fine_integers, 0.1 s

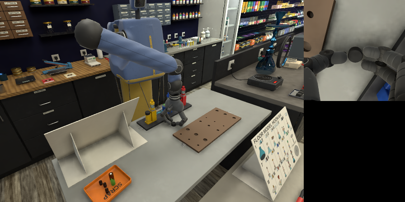R 669 -70 13, -1 0 -100, -85 -52 1, 27, tips 0 -25 158, 15 25 159, -15 25 160. Base. Camera 1379 -538 640, -80 37 -48, 44 89 -5
66919,-7007,1296,27368,-15299,-105,2723,0,-2489,15763,1517,2493,15938,-1517,2476,15968,0,0,0

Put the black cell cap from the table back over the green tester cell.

66933,-7036,1344,27382,-15315,-83,2602,0,-2389,15663,1517,2193,15838,-1517,2176,15868,15,1,0
